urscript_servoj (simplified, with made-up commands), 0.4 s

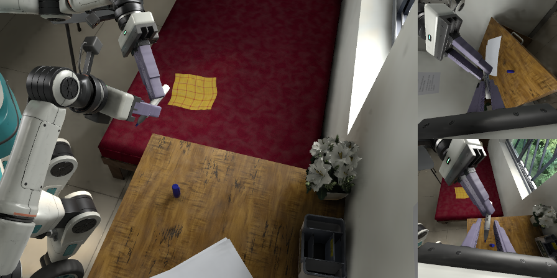R joints 73 92 -40 133 -82 78 12, 407 -313 253, 59 21 -78, 50 -85 15, 36. L joints 72 -11 -50 70 -95 68 -105, 442 -286 251, -12 -87 -48, -22 50 -84, 15. Torso joints 242. Camera 270 -845 908, 27 50 -82, 87 -49 -1
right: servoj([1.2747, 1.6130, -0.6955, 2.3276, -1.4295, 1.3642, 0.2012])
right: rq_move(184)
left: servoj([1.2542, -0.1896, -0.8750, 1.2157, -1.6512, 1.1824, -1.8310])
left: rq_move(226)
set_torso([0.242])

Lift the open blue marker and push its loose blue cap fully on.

right: servoj([1.3225, 1.6429, -0.6329, 2.3139, -1.3468, 1.4260, 0.2097])
right: rq_move(168)
left: servoj([1.2422, -0.1953, -0.8728, 1.2067, -1.6504, 1.1696, -1.8093])
left: rq_move(255)
